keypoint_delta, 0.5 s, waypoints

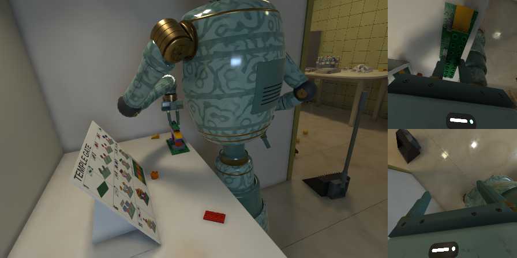R 381 508 1021, 45 89 -5, -18 3 -98, 110. L -131 344 981, 3 99 -16, 96 1 29, 31. Base. Camera 1240, -3 37 93, 100 8 0

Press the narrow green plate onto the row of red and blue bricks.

R500500500501500499500500500 L500505500489500499508501504 B500500500
